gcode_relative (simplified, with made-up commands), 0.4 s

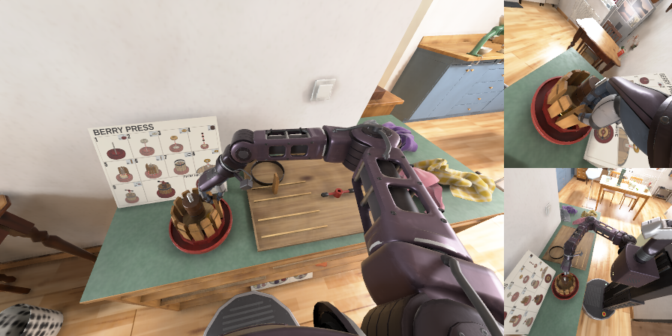R 417 42 955, 0 0 -100, 2 100 0, 5, tips 13 29 104, 20 47 105, 6 48 104, -8 33 49, -18 33 44. Base. Camera 129 -16 1383, 67 -13 -74, -19 -98 0

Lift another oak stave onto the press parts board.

G91 G1 X0.1 Y0.2 Z9.0 A0.0 B0.0 C0.0 S0.0
M100 (ring) -0.4 0.4 -1.1
M100 (little) -0.1 0.5 -1.0
